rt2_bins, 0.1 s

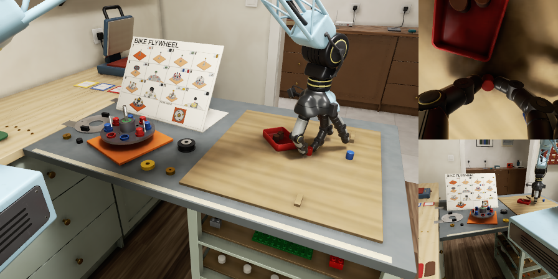R 736 -472 36, 1 0 -100, 70 -71 1, 14, tips 0 -20 175, 30 114 165, 0 17 178, -30 114 166. Camera -69 -413 474, 84 25 -48, 28 -96 -2

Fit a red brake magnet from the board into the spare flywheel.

0 127 129 131 128 128 130 255 128 128 128 128 126 129 128 128 128 128 126 129
